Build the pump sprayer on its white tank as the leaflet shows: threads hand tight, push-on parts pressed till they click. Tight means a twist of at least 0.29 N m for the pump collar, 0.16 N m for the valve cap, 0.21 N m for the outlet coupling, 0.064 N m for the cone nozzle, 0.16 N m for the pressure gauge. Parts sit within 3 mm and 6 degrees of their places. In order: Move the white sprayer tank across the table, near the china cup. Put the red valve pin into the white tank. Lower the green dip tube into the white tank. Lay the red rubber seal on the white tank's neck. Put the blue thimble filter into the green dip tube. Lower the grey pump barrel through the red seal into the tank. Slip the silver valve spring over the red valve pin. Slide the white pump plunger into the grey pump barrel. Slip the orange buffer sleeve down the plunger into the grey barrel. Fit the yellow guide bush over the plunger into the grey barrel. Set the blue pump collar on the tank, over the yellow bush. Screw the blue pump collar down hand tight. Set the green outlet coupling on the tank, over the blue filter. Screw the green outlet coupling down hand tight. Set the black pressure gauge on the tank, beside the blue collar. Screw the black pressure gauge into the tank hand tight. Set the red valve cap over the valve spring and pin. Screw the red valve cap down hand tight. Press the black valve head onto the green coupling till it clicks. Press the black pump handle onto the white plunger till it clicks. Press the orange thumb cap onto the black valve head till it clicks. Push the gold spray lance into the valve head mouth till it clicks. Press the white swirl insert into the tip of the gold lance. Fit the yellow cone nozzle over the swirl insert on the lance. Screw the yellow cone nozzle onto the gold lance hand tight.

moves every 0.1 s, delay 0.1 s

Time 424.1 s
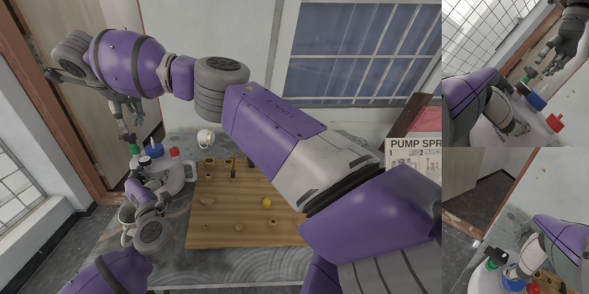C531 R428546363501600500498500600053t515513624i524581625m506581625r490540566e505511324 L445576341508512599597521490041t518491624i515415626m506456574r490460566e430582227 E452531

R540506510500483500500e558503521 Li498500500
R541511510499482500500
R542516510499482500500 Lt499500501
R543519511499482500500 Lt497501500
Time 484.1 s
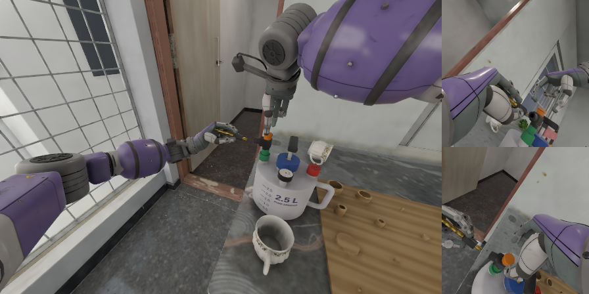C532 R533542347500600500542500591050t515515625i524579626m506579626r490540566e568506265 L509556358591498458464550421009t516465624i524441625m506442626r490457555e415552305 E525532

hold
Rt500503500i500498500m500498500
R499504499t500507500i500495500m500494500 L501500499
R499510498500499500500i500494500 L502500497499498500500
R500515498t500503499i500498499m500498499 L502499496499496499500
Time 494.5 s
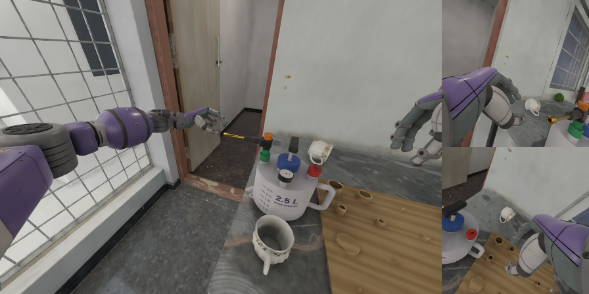C532 R589535301500600500543500590036t514521624i523572625m507572625r490540566e612511215 L498557378582552476451541423029t515475624i524432625m506431625r490460566e414535307 E525532

R540496468 L499509511505500517500
R537496470e506507464 L498509510505500517500
R532496474 L497509510505499518500
R524497480 L496510510505499518500
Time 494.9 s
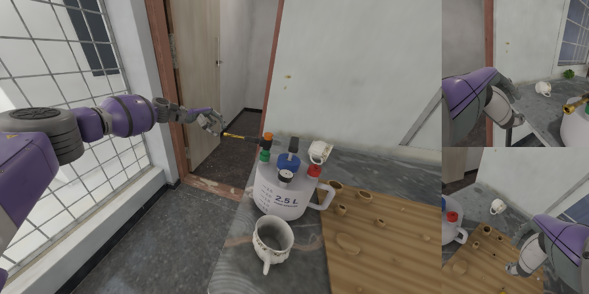C532 R603533289500600500543500590036t514521624i523572625m507572625r490540566e615515203 L497562382568571480442534426029t515475624i524432625m506431625r490460566e418530309 E525532

R517498486 L495510509505500518500
R509499493 L494510509505500518500
L493510509506499518500
L493511508506499518500
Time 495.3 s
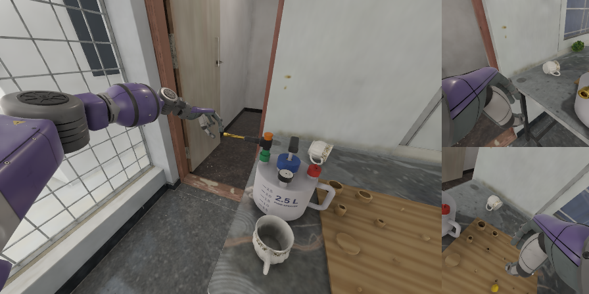C532 R609532284500600500543500590036t514521624i523572625m507572625r490540566e616517196 L494567387546588486435523427029t515475624i524432625m506431625r490460566e423524311 E525532

L492511507505500518500
L490511507505500518500
R500500500500499500500 L490511507505500517500
L491510505505500516500
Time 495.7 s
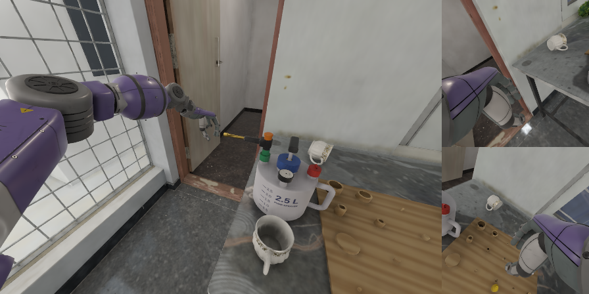C532 R609532284500600500543500590036t514521624i523572625m507572625r490540566e616517196 L488572390521598494431510429029t515475624i524432625m506431625r490460566e428519312 E525532

L491509504504499514500
L493506503503499510500
L494504503502500508500
hold
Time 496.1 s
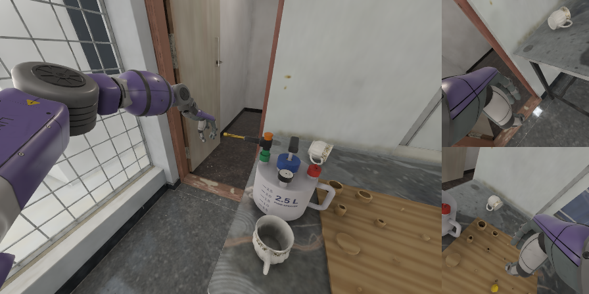C532 R609532284500600500542500591036t514521624i523572625m507572625r490540566e616517196 L484576392503600499430501428029t515475624i524432625m506431625r490460566e431515312 E525532

hold
hold
B500499498
B500496494
B501492487
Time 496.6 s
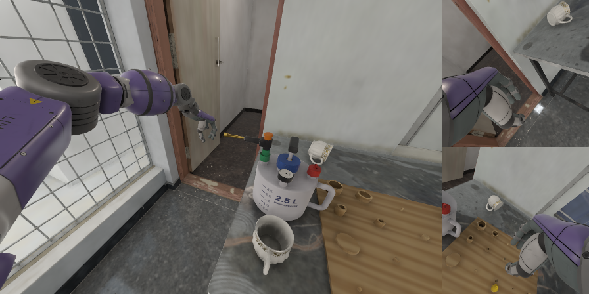C532 R609532284500600500542500591036t514521624i523572625m507572625r490540566e616517195 L484576392500600499430500428029t515475624i524432625m506431625r490460566e433514312 E525532

B502487479
B502483472
B502479466
B502476460
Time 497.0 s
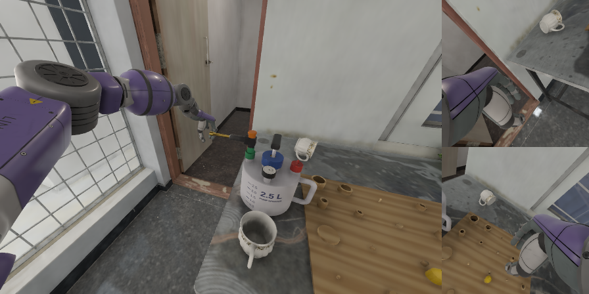C532 R609532284500600500542500591036t514521624i523572625m507572625r490540566e616517196 L484576392500600499430500428029t515475624i524432625m506431625r490460566e433514312 E525532

B502473456
B502469450
B502468448
B502466443
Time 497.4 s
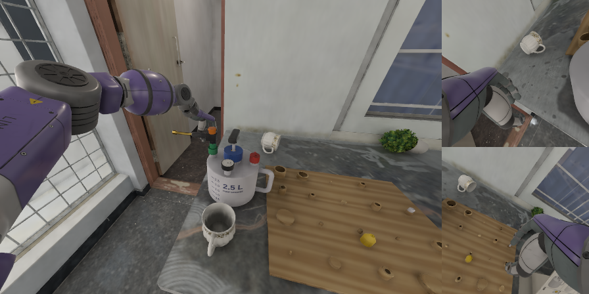C532 R609532284500600500542500591036t514521624i523572625m507572625r490540566e617517192 L484576392500600499430500428029t515475624i524432625m506431625r490460566e437514313 E525532

B503464440
B503463440
B503462438
L500500499501500500500 B502462438
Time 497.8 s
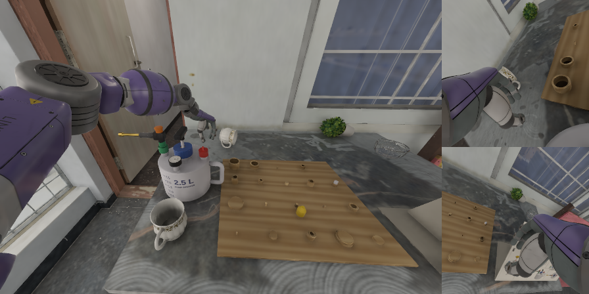C532 R609532284500600500542500591036t514521624i523572625m507572625r490540566e618517192 L484576392500600499430500428029t515475624i524432625m506431625r490460566e437514313 E525532

B502463439
B502465442
B502466444
B503469449
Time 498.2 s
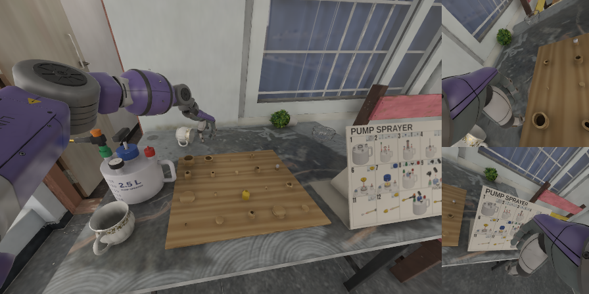C532 R609532284500600500542500591036t514521624i523572625m507572625r490540566e616517196 L484576392500600500430500428029t515475624i524432625m506431625r490460566e432514312 E525532

B503470451
B502473456
B502476461
B502480467
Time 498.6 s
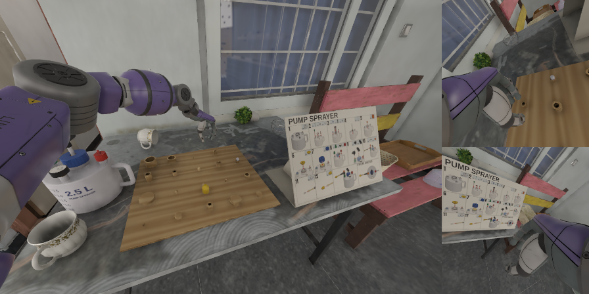C532 R609532284500600500542500591036t514521624i523572625m507572625r490540566e617517194 L484576392500600500430500428029t515475624i524432625m506431625r490460566e435514312 E525532

B501484474
B501489482
B501493488
hold
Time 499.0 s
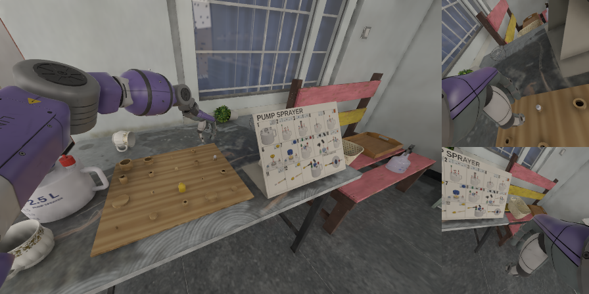C532 R609532284500600500542500591036t514521624i523572625m507572625r490540566e616517196 L484576392500600500430500428029t515475624i524432625m506431625r490460566e432514312 E525532

hold
hold
hold
hold
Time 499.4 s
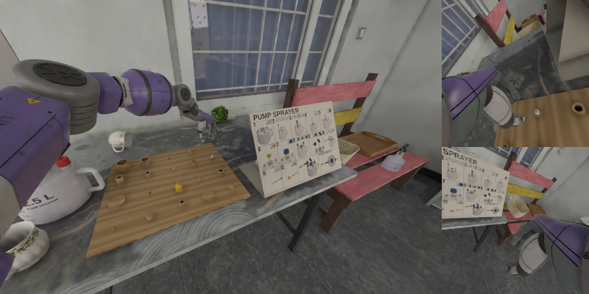C532 R609532284500600500542500591036t514521624i523572625m507572625r490540566e616517196 L484576392500600500430500428029t515475624i524432625m506431625r490460566e432514312 E525532

L502505500t500503500i500497500m500497500
L503511500500501500500
L504516500m500498500
L505519501500501500500
